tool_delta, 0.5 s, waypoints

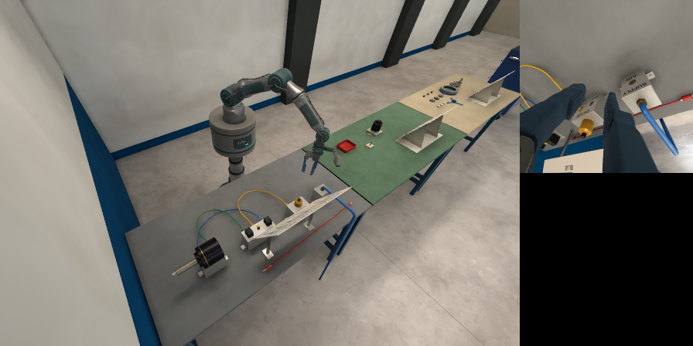R 328 1012 989, -15 95 -27, 94 6 -32, 34. Base. Camera 1196, 1 72 70, 100 -2 0

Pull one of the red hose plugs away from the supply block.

R531565499512481544500 B500500500
